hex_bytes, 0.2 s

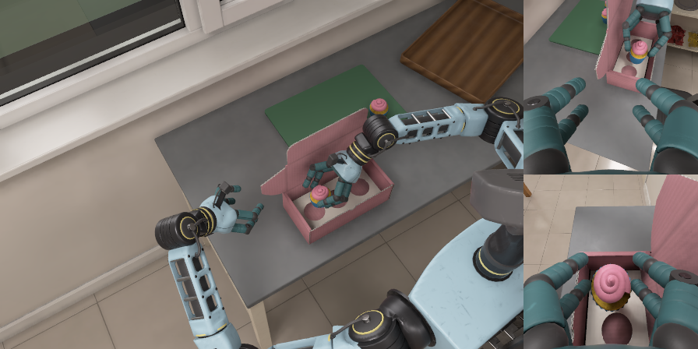R 75 1109 602, -66 65 -37, -49 0 87, 49, tips 19 -33 131, 19 32 131, -19 32 131, -19 -32 131. L -104 1010 525, 53 63 57, 73 0 -68, 55, tips 19 36 131, 19 -36 131, -19 -36 131, -19 36 131. Base. Camera 2031, -5 86 51, 100 6 0

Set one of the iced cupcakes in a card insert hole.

80F80280C8148007ED903800800800800800800800800800800800800800800800800800800814800800800800800800800800800800800800800800800
